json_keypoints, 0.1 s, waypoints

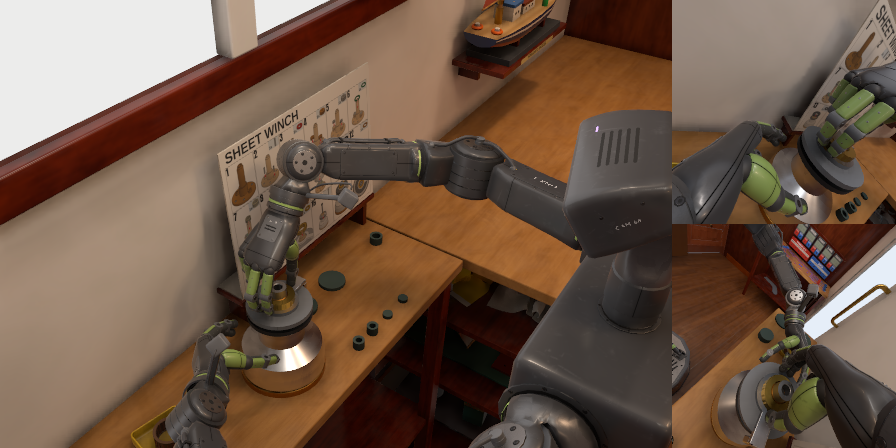R 535 29 177, -1 -1 -100, -8 100 -1, 58, tips 16 10 125, 24 83 126, 6 84 126, -10 40 66, -21 39 59. L 545 94 107, -11 -90 -42, -99 12 2, 88, tips 15 4 124, 24 -98 125, 6 -99 125, -10 -40 66, -22 -39 59. Base. Camera -53 669 979, 47 -64 -61, -81 -59 0
{"right": {"points": [536.2, 30.7, 296.9, 538.7, -9.7, 177.3, 532.1, 68.5, 176.5], "thumb": [15.6, 10.1, 124.6], "index": [24.0, 83.2, 125.7], "middle": [5.9, 83.9, 125.6], "ring": [-9.8, 40.4, 65.7], "little": [-21.1, 38.8, 59.3]}, "left": {"points": [558.7, 202.4, 157.1, 491.5, 100.7, 107.5, 598.6, 88.1, 105.5], "thumb": [15.3, 4.5, 124.2], "index": [23.9, -98.0, 125.1], "middle": [6.4, -98.7, 125.3], "ring": [-9.8, -39.9, 65.8], "little": [-21.6, -38.8, 59.4]}, "base": [0.0, 0.0, 0.000]}

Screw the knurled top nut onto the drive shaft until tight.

{"right": {"points": [535.9, 30.4, 296.8, 538.8, -10.3, 177.4, 532.2, 67.5, 176.2], "thumb": [15.3, 9.7, 124.6], "index": [24.0, 83.0, 125.7], "middle": [5.9, 83.8, 125.6], "ring": [-10.0, 40.2, 65.3], "little": [-20.7, 38.8, 59.3]}, "left": {"points": [558.7, 201.7, 157.4, 491.5, 100.0, 107.9, 598.8, 87.6, 105.6], "thumb": [14.2, 6.0, 123.8], "index": [24.0, -98.8, 125.2], "middle": [6.4, -99.2, 125.3], "ring": [-9.9, -39.9, 65.7], "little": [-21.1, -39.3, 59.2]}, "base": [0.1, -0.2, -0.001]}
